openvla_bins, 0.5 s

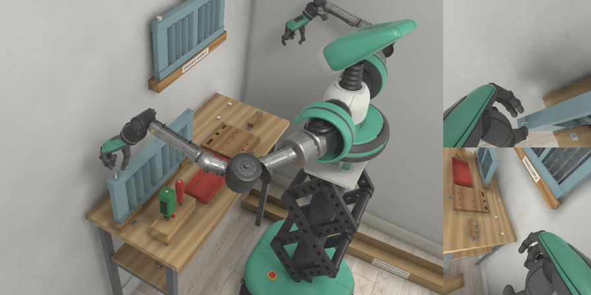R 332 -487 2000, -6 73 68, -96 14 -23, 41, tips 16 9 116, 15 85 118, 6 43 74, -9 40 66, -21 39 59. L -339 58 1388, -6 84 54, 96 19 -19, 23, tips 15 -28 125, 24 -65 126, 6 -66 126, -10 -41 65, -22 -40 59. Base. Camera 1291, 6 -73 -68

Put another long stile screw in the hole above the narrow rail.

128 128 128 128 128 128 107 128 128 128 128 128 128 128 128 128 128 128 128 128 128 128 139 118 133 129 130 131 60 128 128 128 128 128 128 128 128 128 128 128 128 128 128 128 128 128 128
